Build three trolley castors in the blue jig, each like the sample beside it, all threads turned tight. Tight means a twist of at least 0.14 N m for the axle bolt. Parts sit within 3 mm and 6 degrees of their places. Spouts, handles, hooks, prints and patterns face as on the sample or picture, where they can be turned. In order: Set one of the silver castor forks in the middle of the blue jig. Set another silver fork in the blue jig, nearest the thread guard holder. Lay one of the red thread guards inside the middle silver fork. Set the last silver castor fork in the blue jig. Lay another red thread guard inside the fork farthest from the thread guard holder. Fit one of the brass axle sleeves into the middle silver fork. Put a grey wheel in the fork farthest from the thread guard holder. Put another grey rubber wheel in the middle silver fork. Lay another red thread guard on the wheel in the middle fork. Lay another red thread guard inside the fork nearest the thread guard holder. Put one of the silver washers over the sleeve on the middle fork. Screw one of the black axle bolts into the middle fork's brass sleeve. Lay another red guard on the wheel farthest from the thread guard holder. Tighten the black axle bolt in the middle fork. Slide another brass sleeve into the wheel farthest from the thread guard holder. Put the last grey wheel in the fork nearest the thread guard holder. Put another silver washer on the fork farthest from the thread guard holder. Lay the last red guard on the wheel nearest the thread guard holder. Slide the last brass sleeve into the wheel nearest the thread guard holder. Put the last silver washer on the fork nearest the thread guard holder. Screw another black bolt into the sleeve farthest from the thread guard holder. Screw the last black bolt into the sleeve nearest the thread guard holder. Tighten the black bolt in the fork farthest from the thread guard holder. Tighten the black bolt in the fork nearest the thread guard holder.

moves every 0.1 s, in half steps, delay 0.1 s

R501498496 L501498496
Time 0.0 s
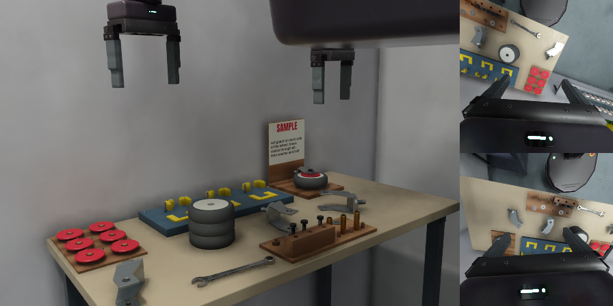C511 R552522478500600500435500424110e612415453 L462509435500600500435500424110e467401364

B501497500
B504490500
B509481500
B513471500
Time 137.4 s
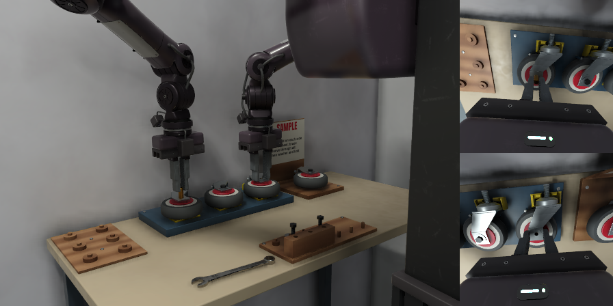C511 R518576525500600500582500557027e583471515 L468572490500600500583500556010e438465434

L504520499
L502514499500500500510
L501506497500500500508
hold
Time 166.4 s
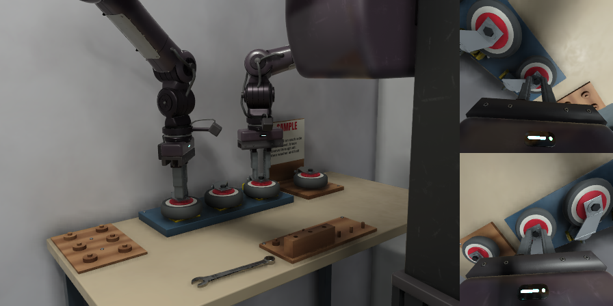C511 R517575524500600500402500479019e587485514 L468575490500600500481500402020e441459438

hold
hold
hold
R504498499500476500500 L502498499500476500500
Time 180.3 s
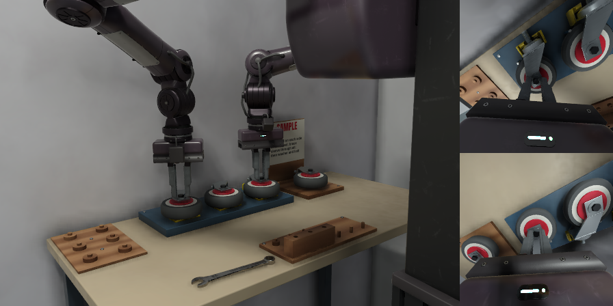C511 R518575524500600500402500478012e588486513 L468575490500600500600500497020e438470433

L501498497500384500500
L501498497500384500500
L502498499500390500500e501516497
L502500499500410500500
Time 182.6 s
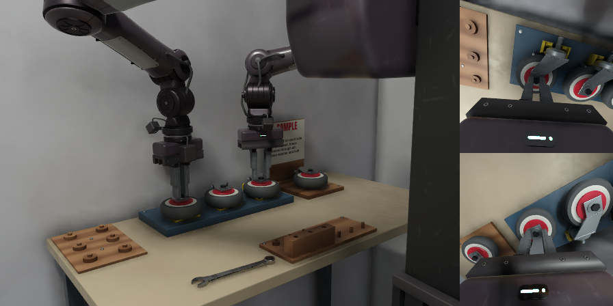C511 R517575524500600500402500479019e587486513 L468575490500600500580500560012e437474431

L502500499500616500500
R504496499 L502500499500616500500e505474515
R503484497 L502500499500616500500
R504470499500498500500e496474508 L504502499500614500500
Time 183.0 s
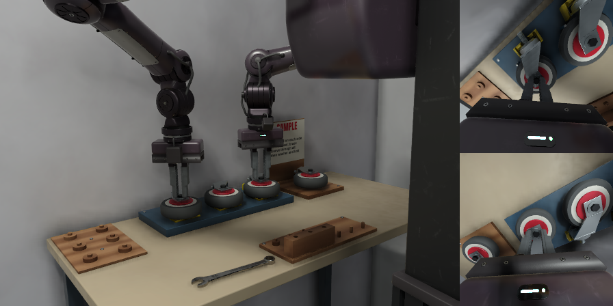C511 R517575524500600500402500479019e588486513 L468575490500600500599500486012e438469433

R514452498500492500500e509448516 L504502499500614500500
R531442492500484500540e526438521 L504502499500612500500
R560446485500478500540e555436522 L504502499500598500500
R588458479498472501540e577434520 L504502499500580500500
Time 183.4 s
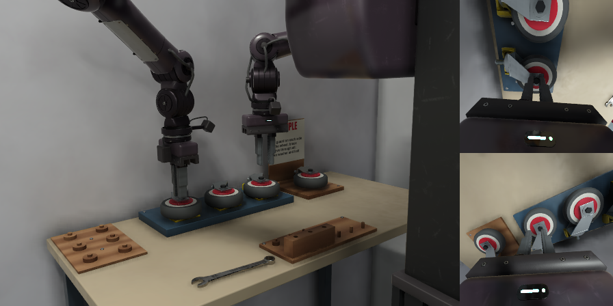C511 R522564523500600501405500470019e591477517 L468575490500600500546500411012e439463436

R605474473498468501540e590448512 L504502499500546500500
R611488472500466500534 L504502499500518500500
R611498472500468500500
R609502472497468499500
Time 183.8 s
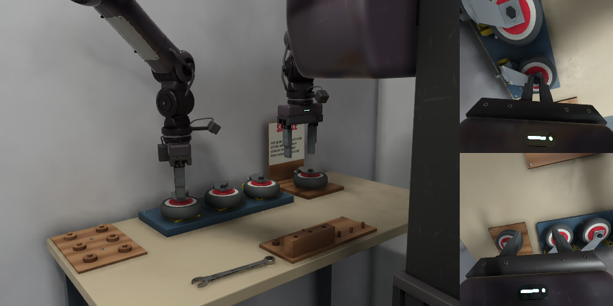C511 R545559517499600501415500448070e612466519 L468575490500600500520500402012e440461437

R597504476499472498500
R579508479500480500500
R554512485500488500500
R533512492499492498500
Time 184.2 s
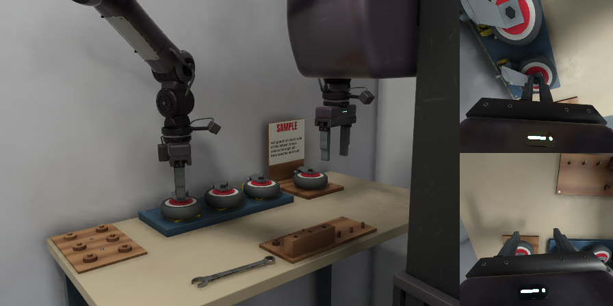C511 R565561512499600500426499433070e633466515 L468575490500600500519500402012e440461437

R515508495
hold
hold
hold
hold
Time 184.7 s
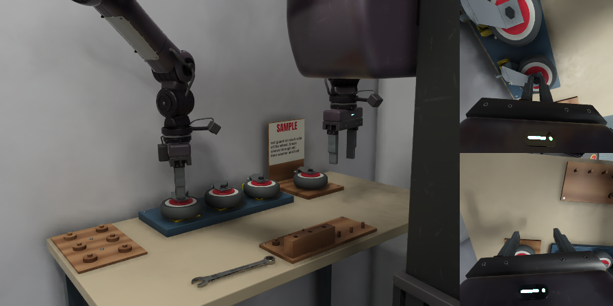C511 R568563512500600500427500431070e636466513 L468575490500600500519500402012e440461437

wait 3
R500498500
hold
R499500498
hold
L504502499500500500510
L501500497500500500508
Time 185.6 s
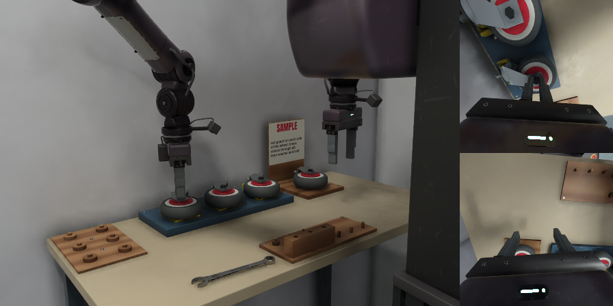C511 R567563512500600500427500431070e636466513 L468575490500600500519500402012e440461437

L501492497
L501480497
L503458495
L504436492
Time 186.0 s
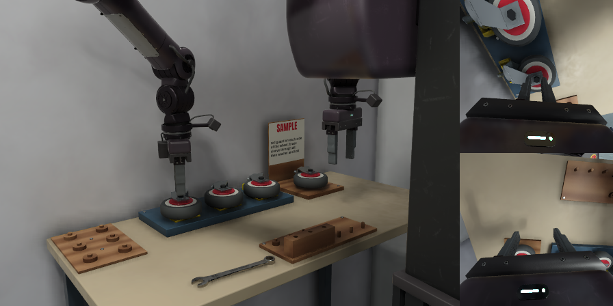C511 R567563512500600500427500431070e636466513 L468573490500600500518500402020e440460436

L510428484500500500540
L520432471500500500540
L530452455500500500540
L537478444500500500540
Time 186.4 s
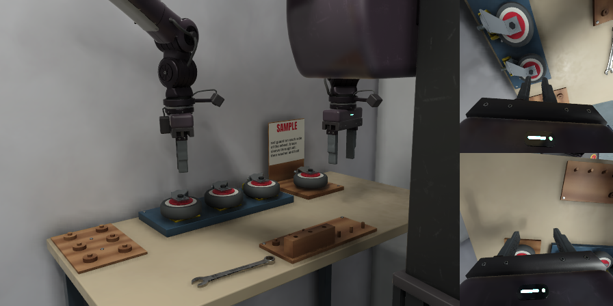C511 R568563512500600500427500431070e636466513 L471558485500600500518500402029e437453431

L534498447500500500533
L524508463
L514510479
hold
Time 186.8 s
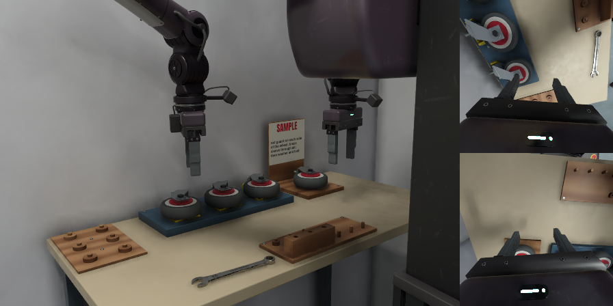C511 R568563512500600500427500431070e636466513 L477557476500600501518501402070e435453426

hold
L501498497
R501498497
hold
hold
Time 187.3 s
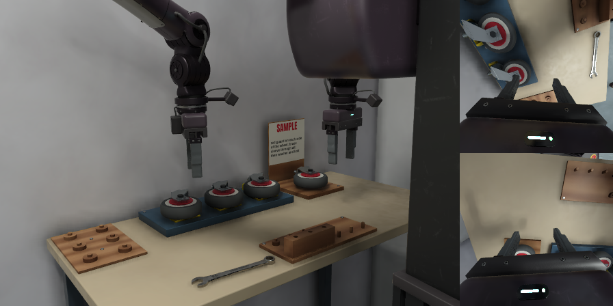C511 R567563512500600500427500431070e636466513 L478558475500600500518500402070e435453426

hold
hold
hold
hold
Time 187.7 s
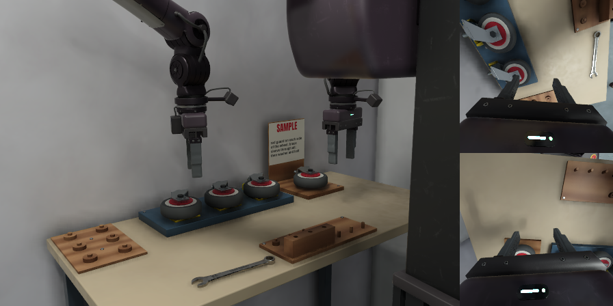C511 R567563512500600500427500431070e636466513 L478558475500600500518500402070e435453426

hold
hold
hold
hold
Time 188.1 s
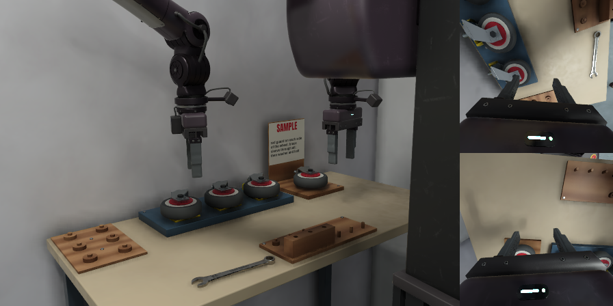C511 R567563512500600500427500431070e636466513 L478558475500600500518500402070e435453426

done
